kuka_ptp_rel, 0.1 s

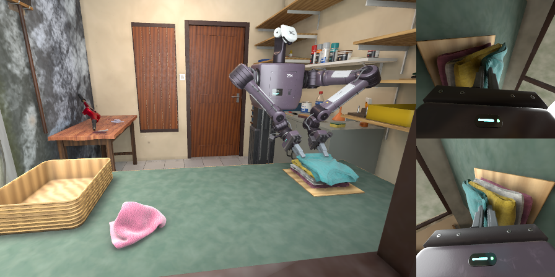R joints 95 21 -136 122 -19 -69 63, 457 -32 100, 79 20 -58, -59 0 -81, 8. L joints 96 27 -138 125 -27 -72 69, 459 88 99, 81 -9 -58, 58 -1 81, 8. Torso joints 760. Base. Camera 1345 -617 453, -95 14 -27, 14 99 0

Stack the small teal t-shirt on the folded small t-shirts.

R: PTP_REL {A1 -0.35, A2 -0.62, A3 -0.61, A4 0.31, A5 0.62, A6 -1.33, A7 0.13}
R: GRIP(7.7)
L: PTP_REL {A1 -0.05, A2 -0.65, A3 -0.85, A4 0.34, A5 0.79, A6 -0.92, A7 0.34}
L: GRIP(6.6)
